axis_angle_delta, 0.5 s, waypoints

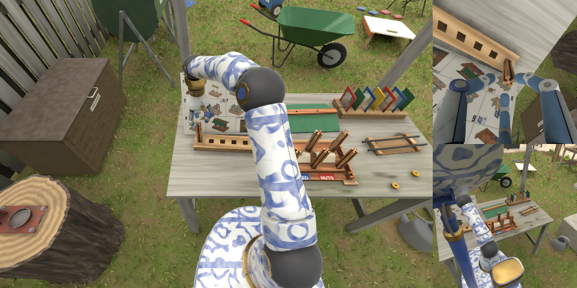R 590 223 975, 1 0 -100, 7 100 0, 40, tips 0 -28 147, 24 14 146, -25 14 146. Base. Head 0 54. Camera 13 151 1593, 59 0 -81, 0 -100 0

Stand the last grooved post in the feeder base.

position: -0.2 -0.1 -2.8; rotation: -0.01 0.01 1.00 0.5; gripper: 4.0; thumb: 0.0 -0.1 0.0; index: 0.0 0.0 0.0; middle: 0.0 0.0 0.0
base: 0.0 0.0 0.0
head: 0.1 0.0
